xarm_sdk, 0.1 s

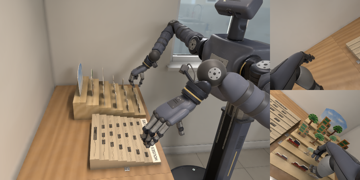R 389 -373 973, 0 0 -100, 99 -16 0, 20, tips 15 29 124, 23 64 125, 6 65 125, -10 41 66, -22 39 59. L 557 352 1163, 0 0 -100, -100 0 0, 96, tips 15 12 123, 21 -106 124, 4 -106 125, -13 -107 122, -28 -104 102. Base. Camera 807 781 1549, -30 -84 -45, -95 31 6
right.set_servo_cartesian([389.2, -372.8, 973.2, 179.9, 0.1, 80.8])
right.set_gripper_position(180)
right.move_thumb(15.1, 29.2, 124.3)
right.move_index(23.4, 64.4, 125.3)
right.move_middle(6.0, 64.6, 125.1)
right.move_ring(-10.2, 40.6, 65.9)
right.move_little(-21.5, 38.9, 59.2)
left.set_servo_cartesian([556.7, 352.4, 1163.2, 179.9, 0.0, -90.0])
left.set_gripper_position(850)
left.move_thumb(15.1, 12.0, 123.1)
left.move_index(21.1, -105.7, 124.2)
left.move_middle(4.0, -106.2, 125.3)
left.move_ring(-12.5, -106.9, 121.5)
left.move_little(-28.1, -104.4, 102.2)
base.move(0.0, 0.0, 0.0)

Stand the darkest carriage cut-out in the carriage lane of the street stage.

right.set_servo_cartesian([383.6, -378.5, 946.1, 179.9, 0.2, 80.7])
right.set_gripper_position(178)
right.move_thumb(15.2, 28.9, 123.9)
right.move_middle(6.0, 64.6, 125.0)
right.move_ring(-10.2, 40.7, 66.1)
right.move_little(-21.0, 38.8, 59.8)
left.set_servo_cartesian([556.8, 352.1, 1163.2, 179.9, 0.0, -90.0])
base.move(0.1, 0.0, 0.0)
